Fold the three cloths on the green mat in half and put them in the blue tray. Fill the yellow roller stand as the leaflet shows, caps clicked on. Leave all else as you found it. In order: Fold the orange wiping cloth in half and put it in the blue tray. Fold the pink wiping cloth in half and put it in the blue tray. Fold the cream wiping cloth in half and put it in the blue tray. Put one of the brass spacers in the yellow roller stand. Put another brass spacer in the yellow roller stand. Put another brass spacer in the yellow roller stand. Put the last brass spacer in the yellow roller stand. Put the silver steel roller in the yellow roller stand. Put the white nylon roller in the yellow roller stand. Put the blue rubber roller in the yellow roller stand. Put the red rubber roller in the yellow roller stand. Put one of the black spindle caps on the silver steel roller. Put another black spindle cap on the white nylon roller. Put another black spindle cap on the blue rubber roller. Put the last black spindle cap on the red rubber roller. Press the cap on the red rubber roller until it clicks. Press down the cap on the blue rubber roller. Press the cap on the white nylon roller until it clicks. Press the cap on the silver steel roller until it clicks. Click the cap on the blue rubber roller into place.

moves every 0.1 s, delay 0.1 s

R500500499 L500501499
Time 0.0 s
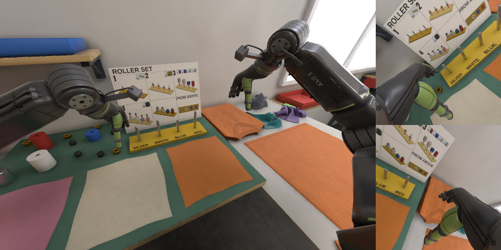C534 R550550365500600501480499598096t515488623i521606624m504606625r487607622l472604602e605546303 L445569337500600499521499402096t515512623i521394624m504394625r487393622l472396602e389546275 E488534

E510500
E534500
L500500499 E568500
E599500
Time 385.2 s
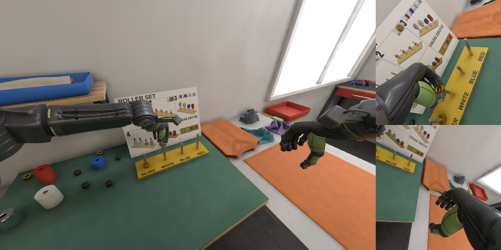C531 R576565316500600500492500600049t514515624i521579625m504579625r487580622l472581610e632556253 L474593362500600499486499401019t515471624i521438625m503436626r488443622l472441609e406535297 E500532

L500505500
L499505499
L499505499
L499506499
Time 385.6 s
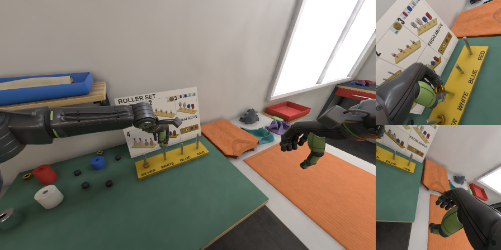C531 R576565316500600500492500600049t514515624i521579625m504579625r487580622l472581610e632556253 L474595362500600499486499401019t515471624i521438625m503436626r488443622l472441609e406536298 E500532

L500507499
L500508499
L500509499
L499510499
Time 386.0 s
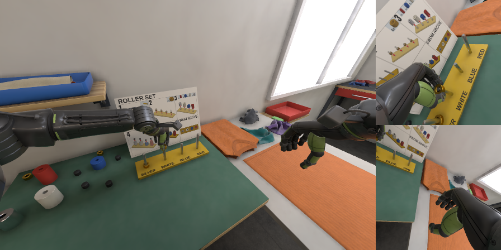C531 R576565316500600500492500600049t514515624i521579625m504579625r487580622l472581610e632556253 L474599362500600499486499401019t515471624i521438625m503436626r488443622l472441609e406538298 E500532

L499512499e501501501
L500514499
L500515499
L499517499
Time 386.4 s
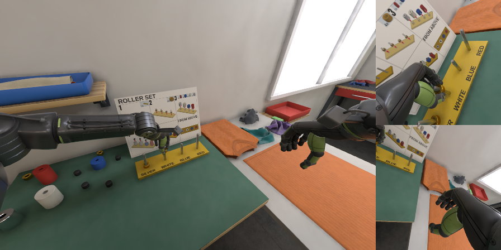C531 R576565316500600500492500600049t514515624i521579625m504579625r487580622l472581610e631556253 L474604362500600499486499401019t515471624i521438625m503436626r488443622l472441609e407539299 E500532

L499518499
L499519499
L500516499
L500511499t499487496m501508497
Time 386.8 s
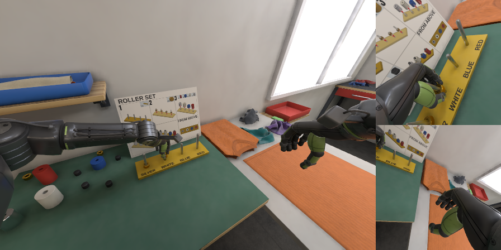C531 R576565316500600500492500600049t514515624i521579625m504579625r487580622l472581610e632556253 L474612362500600499486499401019t515471624i521438625m503436626r488443622l472441609e407544300 E500532

L500505499
hold
hold
L499501499t500493498i500503499m500504498
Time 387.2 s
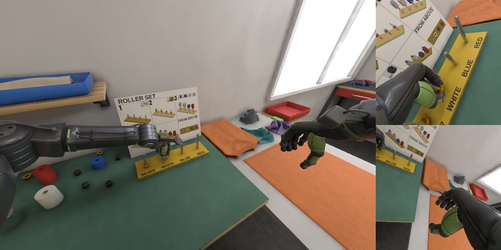C531 R576565316500600500492500600049t514515624i521579625m504579625r487580622l472581610e632556253 L474613362500600499486499401020t514472624i521438625m503435626r488443622l472441609e407544300 E500532

Lt501500500i500499500m500501500
Lt500502500i500498500m500498500r500498500l500498500
Lt500504500i500496500m500496500r500495500l500495500
Lt500508500i500491500m500492499r500487500l501490500
Lt500506500i500491500r500490500l500489500
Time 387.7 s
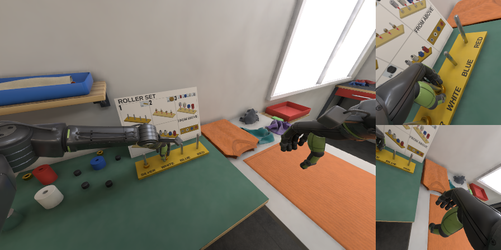C531 R576565316500600500492500600049t514515624i521579625m504579625r487580622l472581610e632556253 L474613362500600499486499401029t514476624i521433625m503431626r488437622l472435609e407544300 E500532

L500500500t500503500i500495500m501497500r500490500l500490500
hold
hold
hold
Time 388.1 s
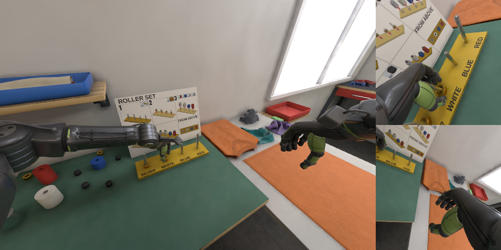C531 R576565316500600500492500600049t514515624i521579625m504579625r487580622l472581610e632556253 L474613363500600499486499401037t514479624i521428625m504427626r488428622l472426609e407544300 E500532

L500492499
L500483499
L499474499e499485496
L499470499e499483495
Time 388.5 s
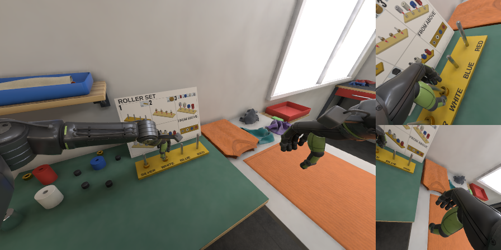C531 R576565316500600500492500600049t514515624i521579625m504579625r487580622l472581610e632556253 L474606362500600499486499401037t514479624i521428625m504428626r488427622l472426609e407541299 E500532

L499468499e500484495
L499469500e499487495
L499475500e500489496
L500484499e500492497
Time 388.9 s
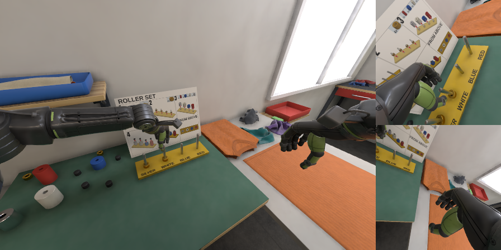C531 R576565316500600500492500600049t514515624i521579625m504579625r487580622l472581610e632556253 L474593363500600499486499401037t514479624i521428625m504428626r488427622l472426609e406535297 E500532

L500492499
hold
hold
L490499494501498500500
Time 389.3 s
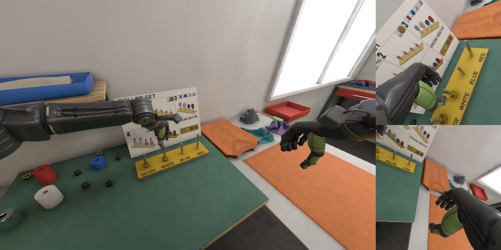C531 R576565316500600500492500600049t514515624i521579625m504579625r487580622l472581610e632556253 L474591362500600499486499401037t514479624i521428625m504428626r488427622l472426609e406534297 E500532

L479497489500495500500
L468496485500493500500
L461497482500491500500e472498477
L457499482500491500500e471501475
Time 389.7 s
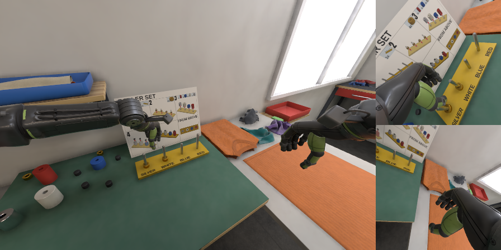C531 R576565316500600500492500600049t514515624i521579625m504579625r487580622l472581610e632556253 L461589357500600500496500400037t514479624i521428625m504428626r488427622l472426609e397533290 E500532

L456501483500491500500e471503473
L455505483500491500500
L453507483499491500500
L452507484499491500500
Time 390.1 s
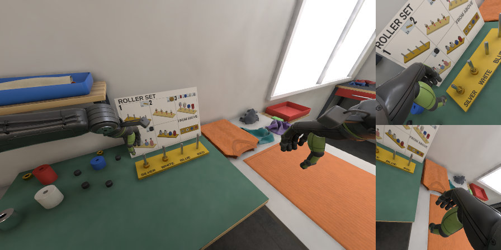C531 R576565316500600500492500600049t514515624i521579625m504579625r487580622l472581610e632556253 L441591349500600500510500400037t514479624i521428625m504428626r488427622l472426609e384537277 E500532

L452508484500490500500
L453509483500490500500
L452509483500491501500e481514466
L452508484500491501500
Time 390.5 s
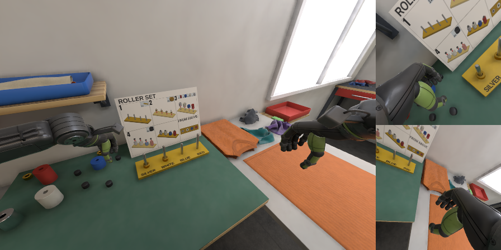C531 R576565316500600500492500600049t514515624i521579625m504579625r487580622l472581610e632556253 L420594342500600500524500403037t514479624i521428625m504428626r488427622l472426609e373544262 E500532

L453507483500490500500
L453507483499490500500
L453506483499490500500
L453506483500490501500
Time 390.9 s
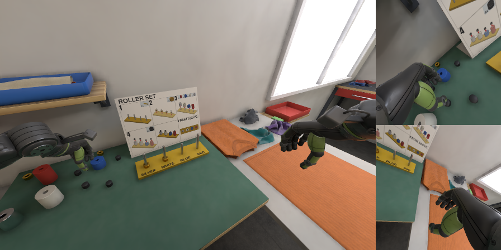C531 R576565316500600500492500600049t514515624i521579625m504579625r487580622l472581610e632556253 L400597335501600500539499408037t514479624i521428625m504428626r488427622l472426609e368552247 E500532

L453506483500490501500
L454506483500490500500
L454506483500490500500
L452506482500491500500
